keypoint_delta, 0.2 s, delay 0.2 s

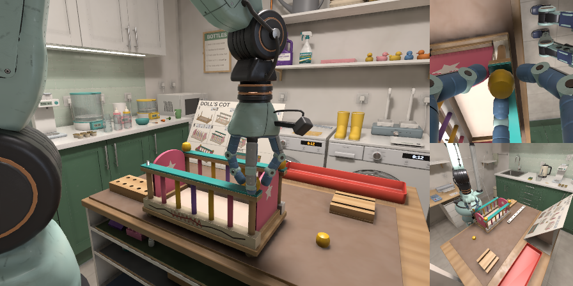R 69 184 436, 0 100 0, -95 0 -30, 36, tips 0 -26 147, 23 13 147, -22 12 146. Base. Camera 354, 0 24 97, 100 1 0

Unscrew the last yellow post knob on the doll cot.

R500499500507499477493499523t500500500i501500500m500500500
